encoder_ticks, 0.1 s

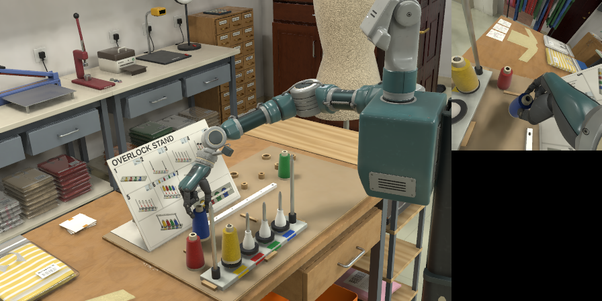R joints 81 25 -99 72 113 -44 -22, 593 51 127, -21 12 -97, 48 88 0, 21, tips 15 21 124, 15 71 125, 7 44 64, -10 41 57, -21 41 51. Torso joints 766. Base. Camera -174 1250 941, 44 -80 -40, -89 -46 -6
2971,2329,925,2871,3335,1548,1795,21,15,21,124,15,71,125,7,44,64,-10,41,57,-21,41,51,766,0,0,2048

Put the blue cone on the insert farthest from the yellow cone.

3001,2396,936,2961,3346,1511,1781,7,16,39,120,17,55,121,7,45,63,-11,42,56,-21,41,51,767,0,0,2048
